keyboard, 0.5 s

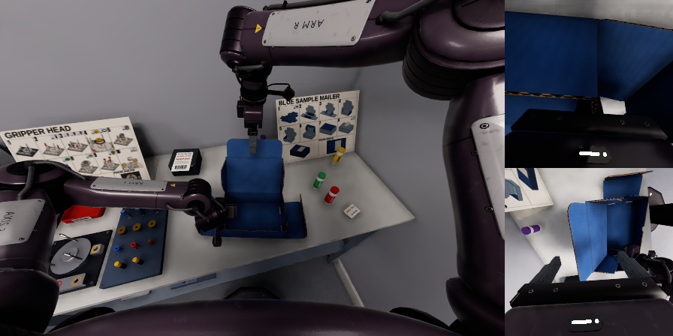R 4 336 424, 0 100 1, -4 1 -100, 110. L -107 606 319, 3 83 56, -100 0 5, 2. Base. Head 0 49. Camera 625, 0 75 66, 100 0 0

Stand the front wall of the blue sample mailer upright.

R> d1 f46 s2 q1 L> x2
